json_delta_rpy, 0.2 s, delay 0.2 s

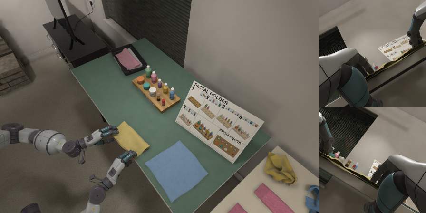R 817 -108 -13, 84 14 -53, 52 9 85, 50, tips 21 22 153, 30 93 155, 6 93 155. L 811 88 -20, 84 -15 -52, -52 10 -85, 64, tips 21 -16 153, 30 -100 154, 6 -101 154. Base. Camera 690 -558 1054, 37 48 -80, 79 -61 -1

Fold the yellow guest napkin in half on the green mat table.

{"right": {"position": {"x": 3.1, "y": 0.0, "z": -0.2}}, "left": {"position": {"x": 3.5, "y": 0.5, "z": 0.4}}}
